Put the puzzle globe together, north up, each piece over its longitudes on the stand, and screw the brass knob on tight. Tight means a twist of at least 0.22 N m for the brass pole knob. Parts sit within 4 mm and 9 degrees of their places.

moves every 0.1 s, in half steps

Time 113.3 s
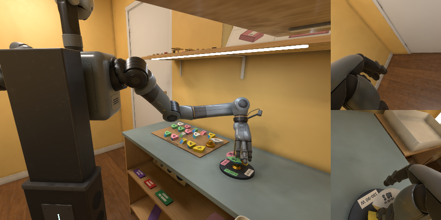C514 R592595428515598511468515407075t517536624i529601625m506653601r484589621e504551455 L307518512501600500494500400096t517513622i529394623m506393625r482393621e285512411

R500506500
R500504500
hold
hold
hold
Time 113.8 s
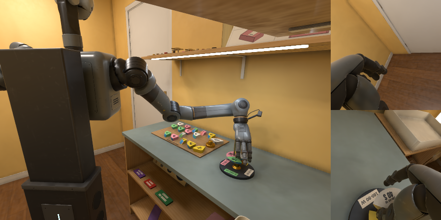C514 R592595428515598511468515407075t517536624i529601625m506653601r484589621e504552455 L307518512501600500494500400096t517513622i529394623m506393625r482393621e285512411

R502500499
R503500498500498500500
R503500501500496500500
R501500502500494500500
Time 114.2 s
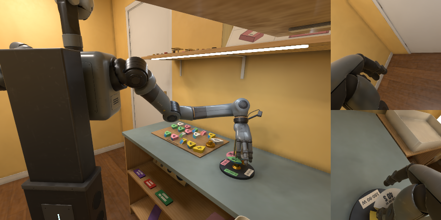C514 R592595428514598511470515406075t517536624i529601625m506653601r484589621e504552455 L307518512501600500494500400096t517513622i529394623m506393625r482393621e285512411

R498500501500492500500
R498500501500492500500
R498500501500492500500
R500500500500492500500
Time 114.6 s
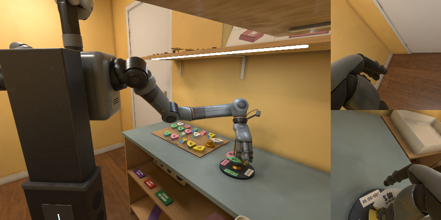C514 R592595428514598512476515404075t517536624i529601625m506653601r484589621e503553455 L307518512501600500494500400096t517513622i529394623m506393625r482393621e285512411

R501500502500492500500
R499500503500492500500
R498500501500492500500
R498500501500492500500
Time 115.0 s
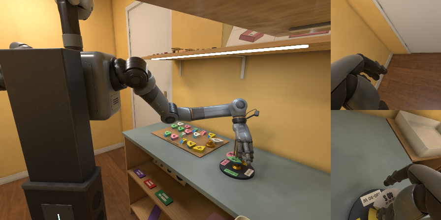C514 R592595428513598513482515403075t517536624i529601625m506653601r484589621e502554455 L307518512501600500494500400096t517513622i529394623m506393625r482393621e285512411

R498500501500490500500
R500498500502490499500
R500498500502492499500
R501500502500492500500
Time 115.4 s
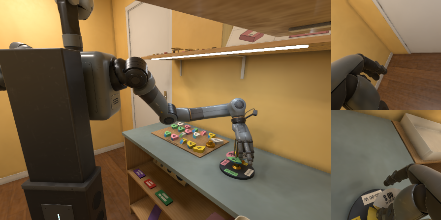C514 R592595429512598515488516402075t517536624i529601625m506653601r484589621e500555454 L307518512501600500494500400096t517513622i529394623m506393625r482393621e285512411

R499500503500492500500r500501500
R498500501500492500500
R500500500500492500500r500500499
R500500500500492500500
